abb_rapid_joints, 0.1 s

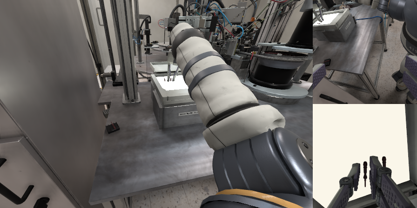R joints 144 35 -72 35 53 -81 -2, 405 -678 160, 22 -13 -97, 89 43 15, 16. L joints 156 54 67 104 -9 -71 95, 316 80 298, -28 -81 -51, -85 45 -25, 120. Torso joints 388. Camera 108 -75 391, 47 -71 -52, -83 -55 0
T_ROB_R: MoveAbsJ [143.9,35.5,-71.6,34.5,53.0,-80.8,-2.1], vmax, fine, tool0;
T_ROB_R: g_MoveTo 15.9;
T_ROB_L: MoveAbsJ [155.9,54.4,66.9,104.2,-8.6,-71.3,95.0], vmax, fine, tool0;
T_ROB_L: g_MoveTo 120.0;
Set_torso [387.8];

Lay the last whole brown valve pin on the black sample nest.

T_ROB_R: MoveAbsJ [143.8,35.4,-71.4,35.1,53.1,-80.4,-2.4], vmax, fine, tool0;
T_ROB_R: g_MoveTo 0.0;
T_ROB_L: MoveAbsJ [155.9,54.3,67.0,104.1,-8.6,-71.3,95.1], vmax, fine, tool0;
